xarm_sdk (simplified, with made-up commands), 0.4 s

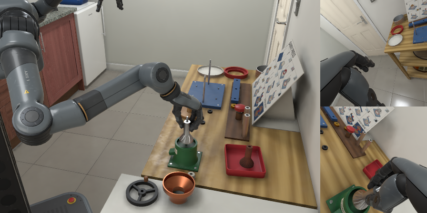R 493 -479 153, 0 0 -100, 96 -29 0, 12, tips 17 31 123, 24 58 125, 6 61 124, -13 54 121. L 526 303 375, 0 0 -100, -100 0 0, 96, tips 17 13 122, 29 -106 123, 6 -107 125, -18 -107 121. Camera 26 -1182 705, 40 77 -50, 88 -47 -1
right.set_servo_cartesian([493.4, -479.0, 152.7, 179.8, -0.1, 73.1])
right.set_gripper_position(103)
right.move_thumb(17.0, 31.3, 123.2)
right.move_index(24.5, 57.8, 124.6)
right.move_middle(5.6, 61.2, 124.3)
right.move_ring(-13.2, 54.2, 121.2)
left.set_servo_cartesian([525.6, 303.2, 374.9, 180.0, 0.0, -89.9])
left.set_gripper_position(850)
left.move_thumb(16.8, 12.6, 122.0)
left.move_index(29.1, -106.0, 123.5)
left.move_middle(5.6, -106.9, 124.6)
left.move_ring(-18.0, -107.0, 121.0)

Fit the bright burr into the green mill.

right.set_servo_cartesian([493.0, -481.1, 127.8, 179.6, -0.1, 73.0])
right.set_gripper_position(0)
right.move_thumb(19.1, 43.9, 118.9)
right.move_index(23.6, 51.2, 122.3)
right.move_middle(5.6, 56.1, 122.1)
right.move_ring(-13.3, 53.8, 121.1)
left.set_servo_cartesian([525.1, 302.9, 375.2, 180.0, 0.0, -90.0])
